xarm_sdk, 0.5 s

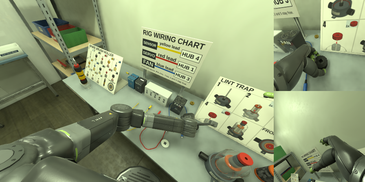R 411 -299 437, 46 89 0, 82 -42 39, 96, tips 15 -12 123, 21 106 124, 4 106 125, -13 107 122, -28 104 102. L 455 -224 21, 7 -48 -88, -99 -14 0, 33, tips 15 -13 124, 15 -77 125, 7 -44 74, -10 -40 66, -21 -39 60. Base. Head 17 46. Camera 69 21 632, 67 21 -72, 30 -95 0
right.set_servo_cartesian([411.1, -299.2, 437.4, 90.2, -67.0, 152.6])
right.set_gripper_position(850)
right.move_thumb(15.0, -12.0, 123.1)
right.move_index(21.1, 105.6, 124.2)
right.move_middle(4.0, 106.2, 125.3)
right.move_ring(-12.5, 106.7, 121.6)
right.move_little(-28.1, 104.4, 102.2)
left.set_servo_cartesian([455.4, -224.0, 21.4, -179.9, -28.7, -82.0])
left.set_gripper_position(290)
left.move_thumb(14.8, -12.7, 124.5)
left.move_index(14.7, -77.4, 125.4)
left.move_middle(6.5, -43.5, 73.9)
left.move_ring(-9.6, -40.4, 66.1)
left.move_little(-21.4, -39.1, 59.7)
base.move(0.0, 0.0, 0.0)
head.move(17.3, 45.7)

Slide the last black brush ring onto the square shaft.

right.set_servo_cartesian([411.2, -299.2, 437.4, 90.3, -66.9, 152.5])
right.move_thumb(14.9, -11.9, 123.1)
left.set_servo_cartesian([455.7, -223.7, 30.3, -179.9, -28.7, -82.0])
left.set_gripper_position(141)
left.move_thumb(15.3, -26.8, 123.4)
left.move_index(16.0, -62.9, 123.4)
left.move_middle(6.5, -43.6, 68.7)
left.move_ring(-9.6, -40.3, 60.7)
left.move_little(-20.4, -40.2, 54.4)
base.move(0.0, -0.2, 0.0)
